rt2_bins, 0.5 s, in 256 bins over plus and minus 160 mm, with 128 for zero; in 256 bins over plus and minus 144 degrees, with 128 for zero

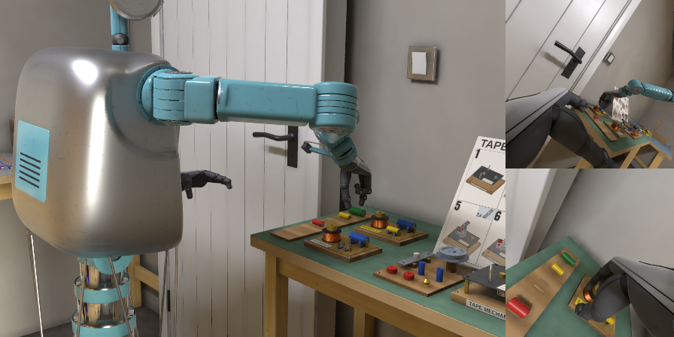R 587 -244 898, 0 -1 -100, 100 -1 0, 18, tips 15 24 124, 15 70 125, 6 44 74. L 362 85 901, -14 -98 -14, -97 17 -20, 96, tips 15 12 123, 21 -106 124, 4 -106 125. Base. Camera -603 -1310 1342, 61 76 -22, 78 -62 0

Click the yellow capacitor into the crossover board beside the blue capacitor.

0 160 167 119 128 128 128 207 128 128 128 128 128 128 128 128 129 128 128 128 128 128 128 0 128 128 128 128 128 128 128 128 128 128 128 128
